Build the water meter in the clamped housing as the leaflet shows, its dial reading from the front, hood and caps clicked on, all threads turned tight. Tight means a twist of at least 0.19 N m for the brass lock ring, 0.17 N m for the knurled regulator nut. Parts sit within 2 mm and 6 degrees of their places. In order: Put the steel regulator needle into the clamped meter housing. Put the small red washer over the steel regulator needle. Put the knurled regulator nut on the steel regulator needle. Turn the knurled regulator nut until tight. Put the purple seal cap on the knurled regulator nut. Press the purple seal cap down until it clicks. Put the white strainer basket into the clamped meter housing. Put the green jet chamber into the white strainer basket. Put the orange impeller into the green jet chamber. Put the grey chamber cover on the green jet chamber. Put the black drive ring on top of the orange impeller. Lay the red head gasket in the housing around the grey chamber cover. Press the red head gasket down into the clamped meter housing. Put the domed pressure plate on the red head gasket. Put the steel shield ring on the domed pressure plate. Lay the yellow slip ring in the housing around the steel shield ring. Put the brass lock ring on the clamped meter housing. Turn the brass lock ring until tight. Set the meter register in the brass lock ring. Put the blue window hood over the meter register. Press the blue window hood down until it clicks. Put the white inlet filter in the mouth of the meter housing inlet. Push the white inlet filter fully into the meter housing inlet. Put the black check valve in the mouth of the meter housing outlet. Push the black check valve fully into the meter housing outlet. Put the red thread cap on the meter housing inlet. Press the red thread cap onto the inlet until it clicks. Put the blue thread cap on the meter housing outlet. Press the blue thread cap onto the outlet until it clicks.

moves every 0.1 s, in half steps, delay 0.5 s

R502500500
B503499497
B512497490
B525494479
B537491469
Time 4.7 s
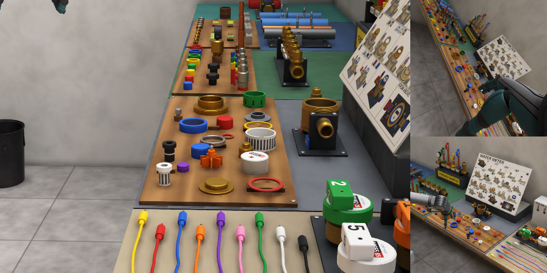C519 R432537521500600500594500535081t513490603i518589604m503590605e363485573

B547488460
B555485454
B561483448
B564482445
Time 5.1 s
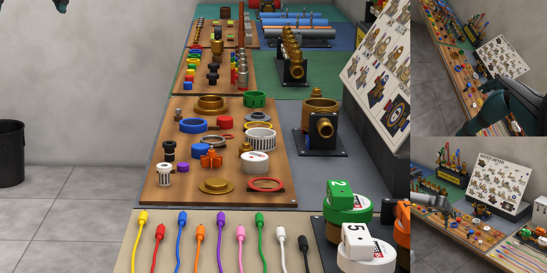C519 R433537520501600500594499533081t513490603i518589604m503590605e365485573

B565482444
B563483447
B558484451
B551486456
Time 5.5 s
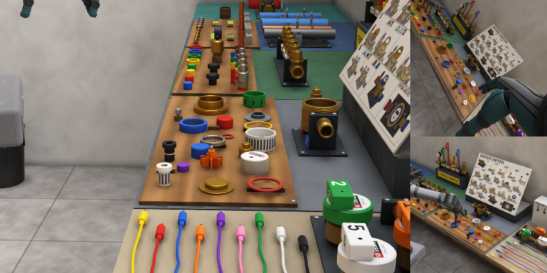C519 R448537512500600500598500522081t513490603i518589604m503590605e384486572

B542489463
B532492473
B519495484
hold
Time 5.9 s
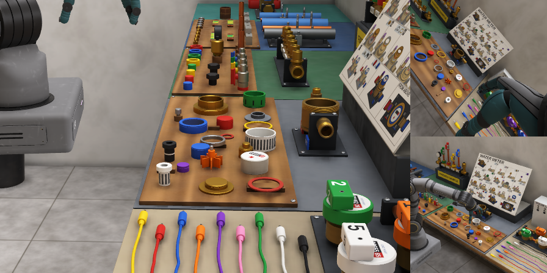C519 R465537498500600500600500506081t513490603i518589604m503590605e410485568

hold
hold
hold
hold
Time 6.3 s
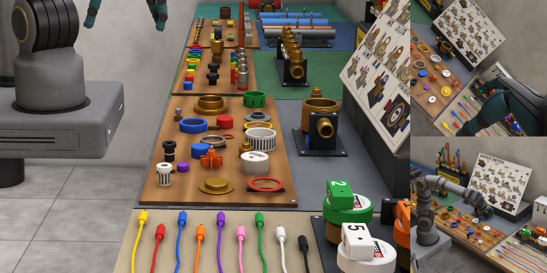C519 R474537489500600500600500497081t513490603i518589604m503590605e428486563

hold
hold
hold
hold
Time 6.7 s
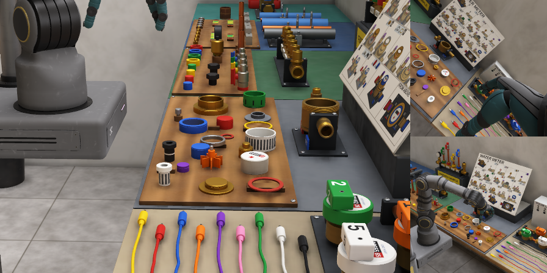C519 R473537488500600500600500496081t513490603i518589604m503590605e430485562

Ri501500500m501500500
Ri502500500
Rm502500500
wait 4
R505510520500490500500t500503501i500494501m500496500
R508522542500478500500t500509501i500488501m500491500
R513536569500464500500t500511501i500486501m500488500
R514546587500454500500t500512500i500489500m500488500
R515552597500450500500t500511500i500489500m500488500
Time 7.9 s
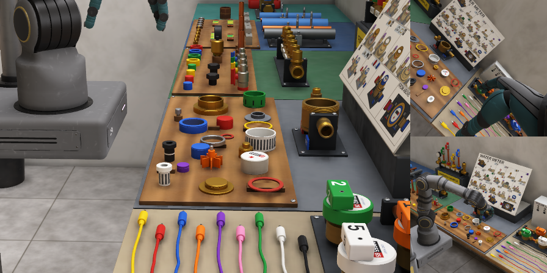C519 R473537488500600500600500496081t513490603i520589604m506590605e430485562

R515554601500446500500t500511500i500489500m500488500
R515554603502446500500t500512500i500489500m500488500
R515554603502446500500t500511500i500489500m500488500
R515554603502446502500t500510500i500494500m500495500
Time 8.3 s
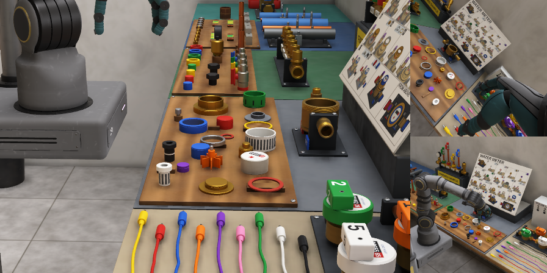C519 R474541494500600500600500508066t513499605i520575606m505579605e428485564

R517554601500446500500t500503500i500496500m500495500
R517554601500446500500t500504500m500496500
R517556601500446500500t500504499i500497499m500497499
R515554603502446500500t501515496i499492498m500493498
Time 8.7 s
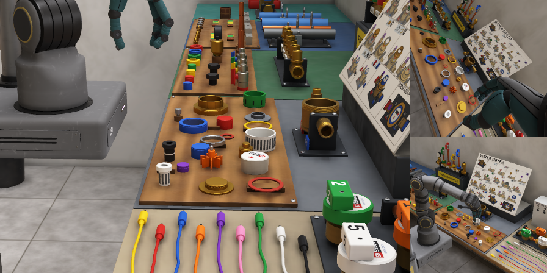C519 R476549510500600500594500535038t513513605i520562606m505564605e425485568

R515554603502446500500t500503500i500499500m500498500
R515554603502446500500t500498501i501503501m500501501
R515556603500446500500
R515556601500446500500
